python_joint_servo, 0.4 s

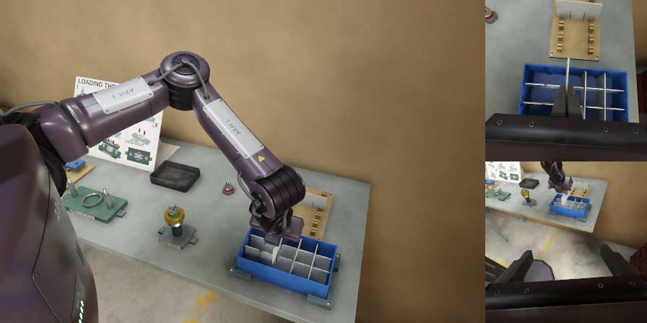R joints 37 126 -53 127 -13 55 -113, 363 -300 317, 26 78 -57, 95 -32 0, 110. L joints 101 19 -119 97 -82 -20 35, 532 172 126, 37 39 -84, 72 -69 0, 1. Torso joints 812. Base. Camera 243 -303 735, 30 76 -58, 93 -37 0
right.servo_j([0.649, 2.207, -0.920, 2.224, -0.226, 0.960, -1.970])
right.gripper.move(0.110)
left.servo_j([1.756, 0.340, -2.072, 1.693, -1.433, -0.351, 0.612])
left.gripper.move(0.001)
torso.move(0.812)
base.move(0.000, 0.000, 0.000)

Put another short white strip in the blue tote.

right.servo_j([0.651, 2.208, -0.919, 2.224, -0.227, 0.962, -1.967])
left.servo_j([1.769, 0.303, -2.153, 1.689, -1.361, -0.341, 0.640])
left.gripper.move(0.000)
torso.move(0.811)
